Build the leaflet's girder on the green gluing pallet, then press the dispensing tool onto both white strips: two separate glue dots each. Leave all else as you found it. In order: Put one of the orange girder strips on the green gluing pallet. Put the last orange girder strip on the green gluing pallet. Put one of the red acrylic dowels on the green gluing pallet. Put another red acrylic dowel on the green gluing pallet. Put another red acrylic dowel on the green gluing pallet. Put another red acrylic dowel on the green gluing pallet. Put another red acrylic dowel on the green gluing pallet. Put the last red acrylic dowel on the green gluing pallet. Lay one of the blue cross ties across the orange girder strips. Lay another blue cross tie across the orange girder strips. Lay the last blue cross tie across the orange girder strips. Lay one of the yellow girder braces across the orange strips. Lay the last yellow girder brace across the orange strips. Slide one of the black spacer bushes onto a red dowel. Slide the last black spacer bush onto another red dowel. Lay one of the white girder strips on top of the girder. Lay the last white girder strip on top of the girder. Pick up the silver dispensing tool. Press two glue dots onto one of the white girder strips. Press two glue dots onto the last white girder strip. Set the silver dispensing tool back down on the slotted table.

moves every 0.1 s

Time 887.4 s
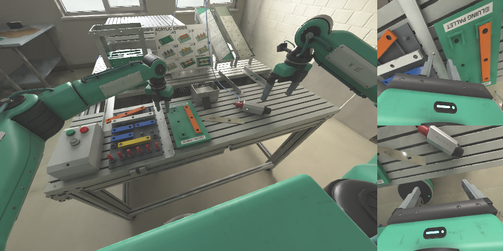C547 R586577360501600500595499532110e646557299 L464607371500600501597500474037e399556304

L457499502500519500500e476501489
L457499503500519500500e478501489
L458499503500519500500e479501489
L458500503500519500500e481502489
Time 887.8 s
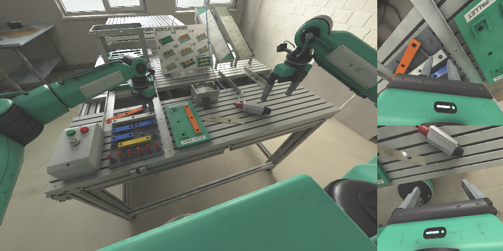C547 R586578360501600500595499532110e646557299 L446607373500600500585500448037e388556299

L458501503500518500500e481501489
L458501503501518500500
L459502503501518500500
L461504502500518500500
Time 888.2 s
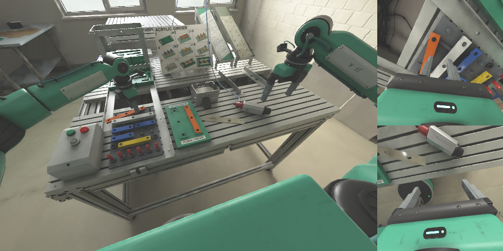C547 R586577360501600500595499532110e647557299 L431608374500600500570500429037e380557293

L469505502500514500500
L480506501500510500500
L489504500500505500500
L496501499
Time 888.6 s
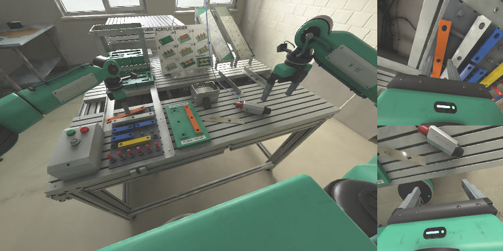C547 R586577360501600500595499532110e647557299 L419610375501600499555499417037e377558291

hold
hold
hold
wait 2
L500505500501500501500
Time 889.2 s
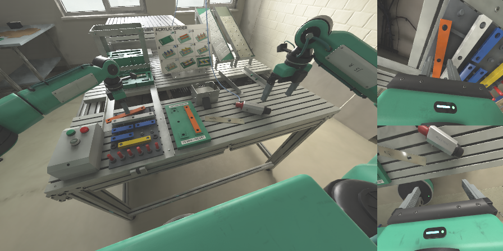C547 R586578360501600500595499532110e647557299 L419610375501600500556499417037e377558291

L500511501
L499513500500499501500
L499511499
L499506499e501500500
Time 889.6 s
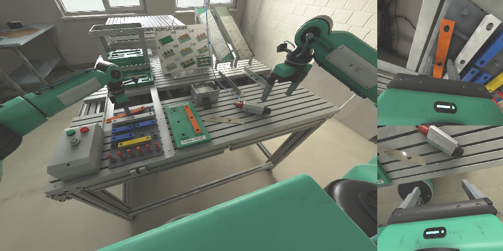C547 R586578360501600499595499532110e647557299 L419615375499600500556500417037e378561291

hold
hold
hold
L500499499500500500463
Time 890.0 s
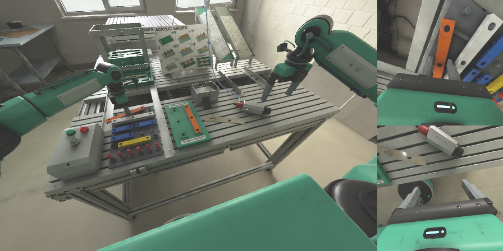C547 R586577360501600500595499532110e647557299 L419616375499600500556501417037e377560291

hold
hold
hold
L499495498
L499488498
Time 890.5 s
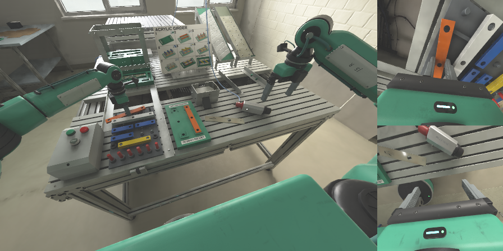C547 R586577360501600499595499532110e647557299 L419615375499600500556500417025e378560291

L502483498501498500500
L508484497500495499500
L515487496499491498500
L524490495499486497500
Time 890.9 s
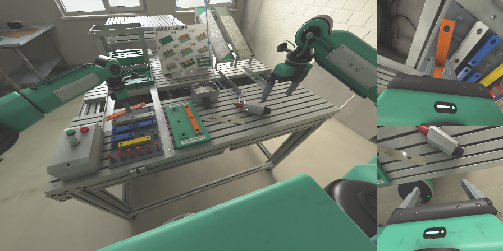C547 R586577360501600500595499532110e647557299 L422609375500600500562500422025e378557292

L529493493499483497500
L532494492499483497500
L532495492499483497500
L532496492499482497500e510498507
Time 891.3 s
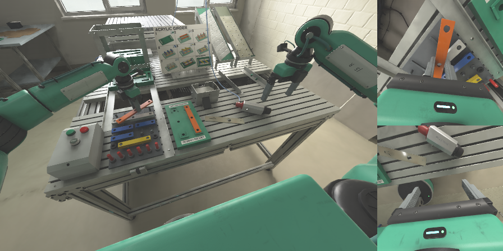C547 R586577360501600499595499532110e647557299 L434607373504600500578497438025e382558294

L533497492499482497500e510498506
L533497493500483497500e511501507
L532497493499483496500
L532498493499482496500
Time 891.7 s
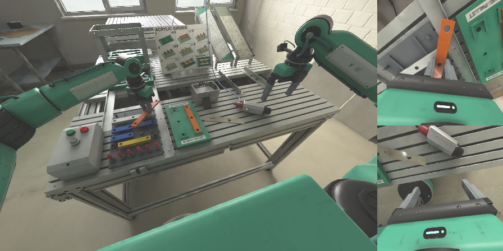C547 R586577360501600499595499532110e646557299 L450606370509600501593492463025e386558297

L532499493499482497500
L532499492499482497500
L532499492499483497500
L532500493500483497500
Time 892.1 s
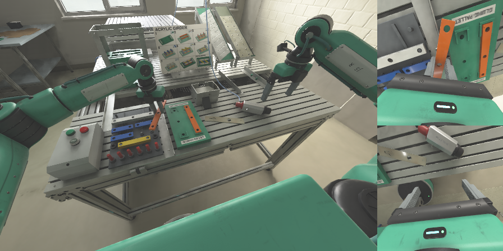C547 R586577360501600500595499532110e646557299 L464606367513599503599487489025e391559300

L532501493500482497500
L532501493499482496500
L531502493499483496500
L529504494500484497500e514501506
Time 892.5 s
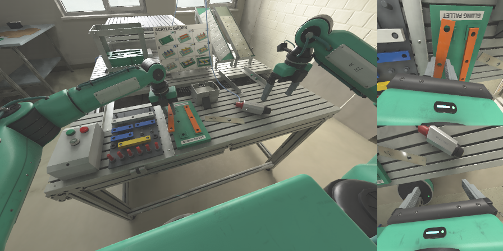C547 R586577360501600500595499532110e646557299 L478607365517598506597482516025e397561303

L522506495500487498500
L513507496500492498500
R499499499 L506507497500495499500
L501503499
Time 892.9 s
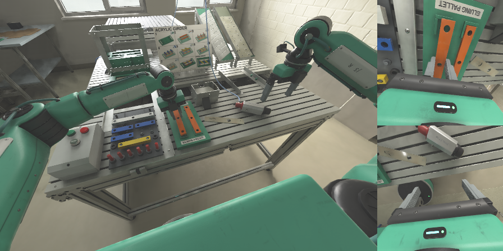C547 R586578360501600499595499532110e646557299 L485611364518598509594480529025e399563304

hold
hold
hold
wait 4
L499501499
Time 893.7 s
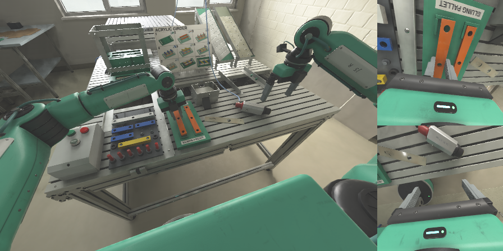C547 R586578360501600500595499532110e646557299 L485611364518598509593480530025e400563304

L499503499500500501500
L499504498
L500503497
L499501496500501500500
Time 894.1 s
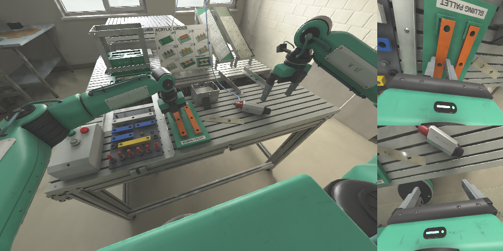C547 R586578360501600500595499532110e646557299 L485613364517598509594481529025e400564304

L499500497
L499501498498500499500
L499501498
L498500498499499499500
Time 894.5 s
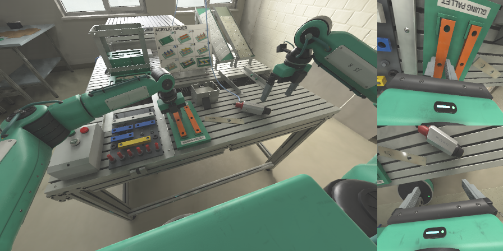C547 R586578360501600499595499532110e646557299 L485614363518598507594481530025e400564304

L498500498499499503500
L498501498497499509500
L499502499496500512500
L500503499496500513500
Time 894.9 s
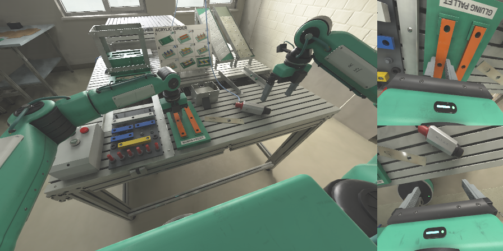C547 R586578360501600500595499532110e646557299 L484615363505600503595494532025e404562306

L500501499497500509500
L500500499498500504500
hold
L499500499500500500500
hold
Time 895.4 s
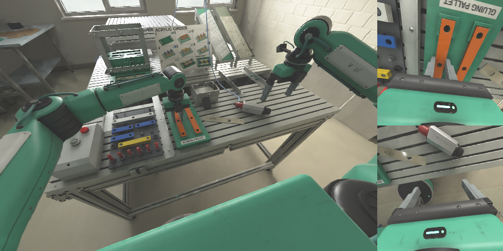C547 R586578360501600500595499532110e646557299 L485615364499600501595501532025e409560308

L500500498500500500512
hold
hold
hold
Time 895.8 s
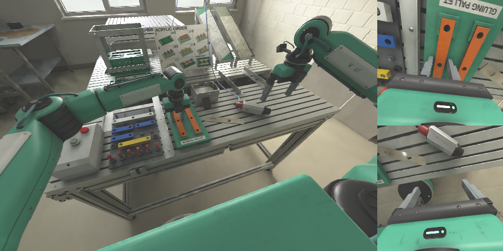C547 R586578360501600499595499532110e646557299 L485615363499600501595501532037e409560308

L499495499500501500500
L499490499500502500500
L499486497500505500491
L497485494500510500500
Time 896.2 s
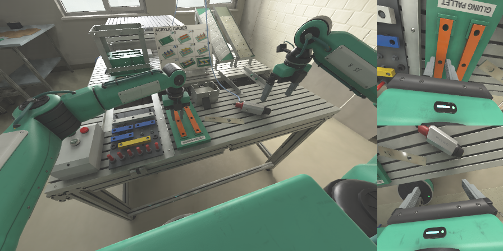C547 R586578360501600500595499532110e646557299 L484612363499600501596501528028e409559308

L495486490500515500500
Re499502502 L493487487500517499500e490492497
L492488484500518499500
L491490483500518500500
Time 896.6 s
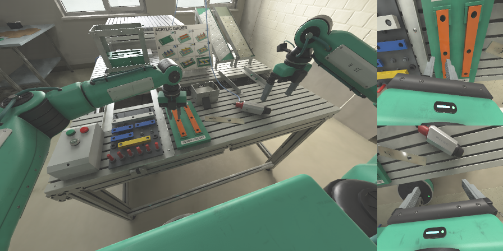C547 R586577360501600500595499532110e646557299 L482606358500600501600500501028e404555306

L491492482500518500500
L491493481500519500500
L491493481500519500500
L491494481500518500500
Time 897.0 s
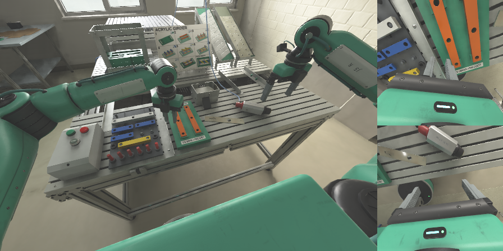C547 R586577360501600500595499532110e646557300 L478603350500600501596501473028e398554304

L491494482500518500500
L491495482499518500500
L491496481499518500500e488498494
L491497480500518500500e487496493
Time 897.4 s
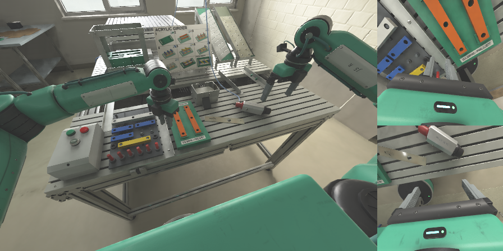C547 R586577360501600499595499532110e646557299 L475601342500600500586500448028e392554301

L490496481500519500500
L490497481500519500500
L491497481500518500500
L491499480500518500500
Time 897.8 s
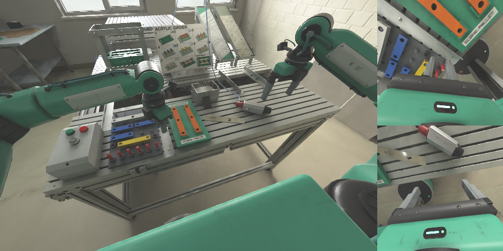C547 R586576360501600500595499532110e646557300 L471599335500600501568501427028e386552297

L491499481499518500500
L490500481499518500500
L491500482500518500500
L491502482500517500500
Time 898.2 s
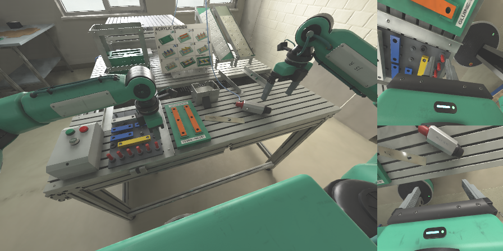C547 R586576360501600499595499532110e646557300 L468600328500600500549500413028e381553294

L493503485500515500500
L495505490500511500500
L498504495500506500500
hold
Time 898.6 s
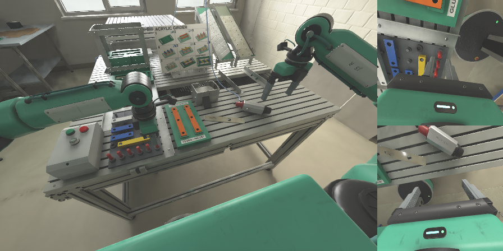C547 R586576360501600500595499532110e646557300 L466602324500600500533500406028e379555292

hold
hold
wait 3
L500508499e501501501
L500516500500501500500
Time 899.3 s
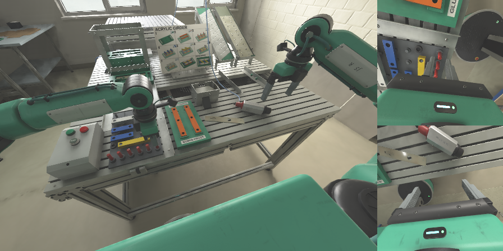C547 R586577360501600500595499532110e646557300 L466604324500600500533500406028e379556292

L500519500
L499517499
L499509499
hold
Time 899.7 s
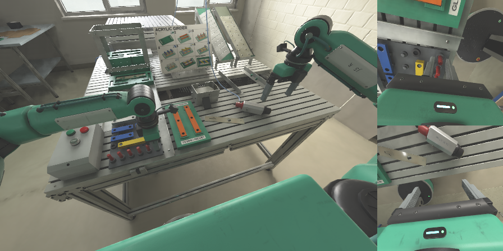C547 R586577360501600500595499532110e646557300 L466611324500600500532500405028e379560292

L500499499
L500499499501500500472
hold
hold
hold
